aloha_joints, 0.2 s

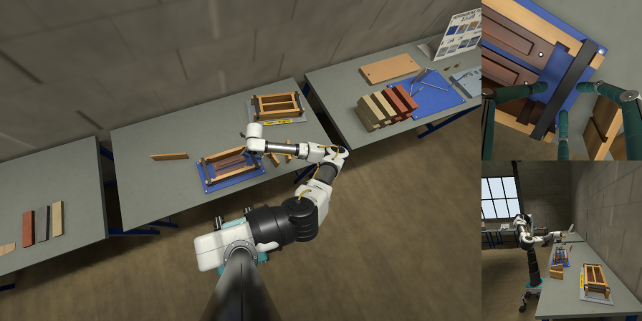R joints 46 54 -70 126 58 -92 154, 443 -219 75, 2 -4 -100, 5 -100 4, 49, tips 0 -30 199, 25 18 202, -26 18 201. Torso joints 518. Base. Camera 29 -25 1155, 35 -10 -93, -28 -96 0
[0.805, 0.937, -1.229, 2.191, 1.007, -1.608, 2.693, 0.28, 0.000, -0.030, 0.199, 0.025, 0.018, 0.202, -0.026, 0.018, 0.201, 0.518, 0.000, 0.000, 0.000]

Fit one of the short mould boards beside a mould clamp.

[0.804, 0.938, -1.229, 2.191, 1.006, -1.607, 2.692, 0.32, 0.000, -0.032, 0.200, 0.030, 0.019, 0.200, -0.031, 0.018, 0.200, 0.518, 0.000, 0.000, 0.000]
